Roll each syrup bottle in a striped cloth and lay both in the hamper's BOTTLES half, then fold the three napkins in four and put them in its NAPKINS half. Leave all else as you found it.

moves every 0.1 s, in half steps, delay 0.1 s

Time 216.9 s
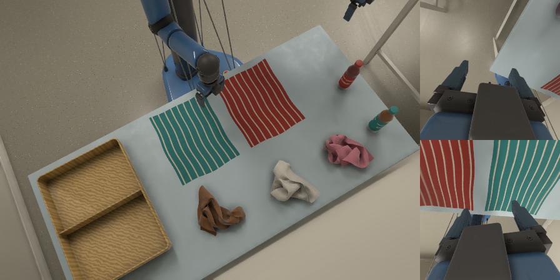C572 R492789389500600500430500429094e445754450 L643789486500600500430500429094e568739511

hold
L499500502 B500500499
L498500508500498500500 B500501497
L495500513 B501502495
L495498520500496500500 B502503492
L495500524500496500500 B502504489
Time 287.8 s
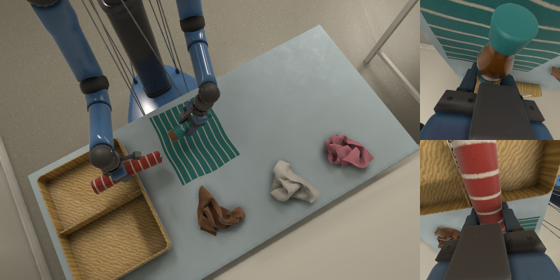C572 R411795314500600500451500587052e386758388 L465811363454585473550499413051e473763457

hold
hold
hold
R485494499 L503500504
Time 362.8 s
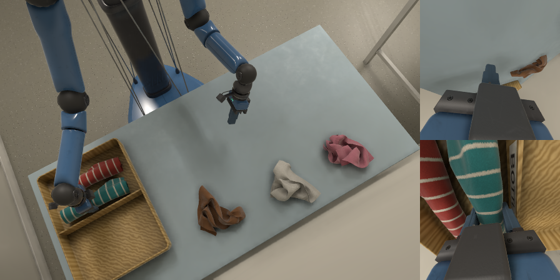C572 R373819289499600501549501413052e374747368 L511810370477585453534461414000e478764462

R493512514504500502500
R493510514504500502500
R495508511504500502500
R496506509
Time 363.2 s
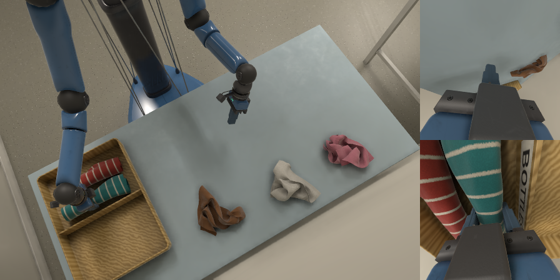C572 R371822292498600504549504413052e374748368 L511810370477585453534461414000e478764462

R496504509502500501500
R497506510
R496506507502500501500
R497504505504500502500
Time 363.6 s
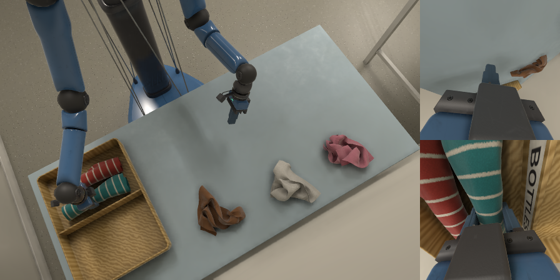C572 R370824293497600505549506413052e374748369 L511810370477585453534461414000e478764462

R498500504
hold
R499500502
R499500502
hold
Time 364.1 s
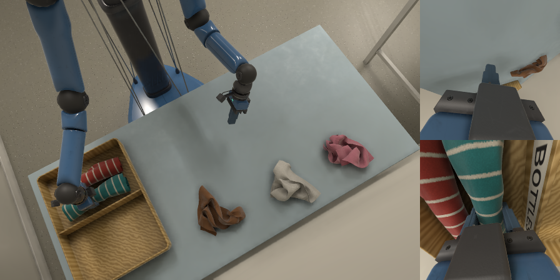C572 R370825294497600506549507413052e374748368 L511810370477585453534461414000e478764462

R499500502499500502504
R499498502
R502498501500500500510
hold
R500498500500500500490
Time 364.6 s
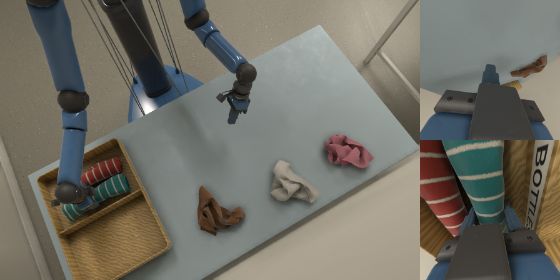C572 R370825294497600506549507413062e374748368 L511810370477585453534461414000e478764462

hold
hold
hold
hold
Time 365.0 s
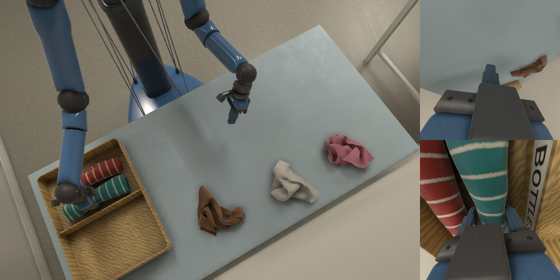C572 R370824294497600506549507413053e374748368 L511810370477585453534461414000e478764462

hold
R500500500500500500504
hold
R500498500500500500508
hold
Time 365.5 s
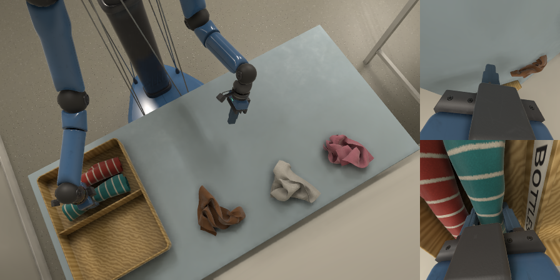C572 R370824294497600506548507413053e374748368 L511810370477585453534461414000e478764462

hold
R500500500
R500500500500500500504
hold
